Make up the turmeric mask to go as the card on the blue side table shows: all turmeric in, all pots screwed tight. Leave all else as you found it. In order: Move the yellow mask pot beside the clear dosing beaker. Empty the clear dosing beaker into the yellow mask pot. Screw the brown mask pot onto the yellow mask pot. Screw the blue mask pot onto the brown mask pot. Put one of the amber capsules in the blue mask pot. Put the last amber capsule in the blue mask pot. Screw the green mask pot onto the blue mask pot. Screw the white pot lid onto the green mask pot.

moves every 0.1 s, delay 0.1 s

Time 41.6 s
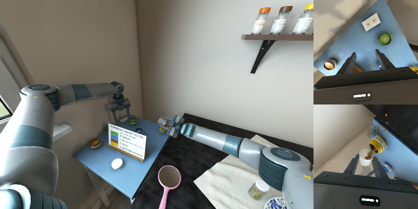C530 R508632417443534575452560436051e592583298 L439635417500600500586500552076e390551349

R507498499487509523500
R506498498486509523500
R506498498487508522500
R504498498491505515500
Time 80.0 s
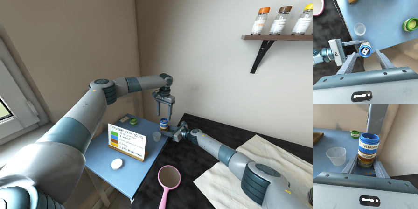C530 R511650415429535562566500575057e583599296 L511620415500600500416500554076e440551366

L471502512500436500500e485501498
L469505512500434500500e486501499
L469506512500433500500e485504498
L469506512500433501500e486504497
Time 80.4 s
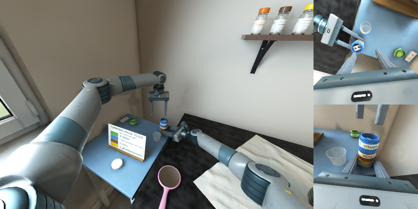C530 R511650415429535562566500575057e583599296 L502621419500600500401500490076e435550366

L469506512500433501500e487503497
L469507512500434501500
L468507512500434500500
L468508512500434500500
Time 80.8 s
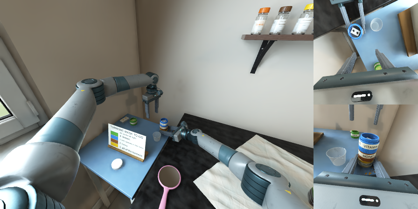C530 R511650415429535562566500575057e583599296 L490624424500600500449500414076e428552364

L468507512501433500500e490504499
L469507512500433501500e493502498
L469507512500433501500e495502499
L469507512500433500500e494506499
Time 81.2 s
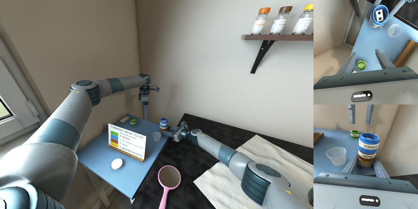C530 R511650415429535562566500575057e583599296 L478627429500600500528500404076e423552363

L468507512500433500500e494507499
L468507512500433501500e496505498
L468507512500434501500e499505500
L469507513500434501500e500505499
